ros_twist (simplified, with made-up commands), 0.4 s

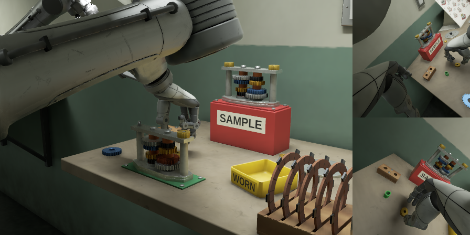R 584 258 45, 0 1 -100, 96 29 0, 32, tips 15 26 134, 25 75 136, 7 75 135, -11 43 71. L 500 480 189, 0 0 -100, -100 0 0, 104, tips 9 10 133, 25 -112 135, 6 -113 135, -11 -113 131. Camera 236 -559 303, 38 90 -23, 92 -39 -1

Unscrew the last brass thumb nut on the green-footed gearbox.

right_twist: {linear: {x: -0.006, y: -0.020, z: 0.075}, angular: {x: -0.02, y: 0.00, z: -0.62}}
right_gripper: {position: 0.032}
right_thumb: {thumb_x: 0.000, thumb_y: 0.000, thumb_z: 0.000}
right_index: {index_x: 0.000, index_y: 0.000, index_z: 0.000}
right_middle: {middle_x: 0.000, middle_y: 0.000, middle_z: 0.000}
right_ring: {ring_x: 0.000, ring_y: 0.000, ring_z: 0.000}
left_twist: {linear: {x: 0.000, y: 0.000, z: 0.000}, angular: {x: 0.00, y: 0.00, z: 0.00}}
left_gripper: {position: 0.104}
left_thumb: {thumb_x: 0.000, thumb_y: 0.000, thumb_z: 0.000}
left_index: {index_x: 0.000, index_y: 0.000, index_z: 0.000}
left_middle: {middle_x: 0.000, middle_y: 0.000, middle_z: 0.000}
left_ring: {ring_x: 0.000, ring_y: 0.000, ring_z: 0.000}
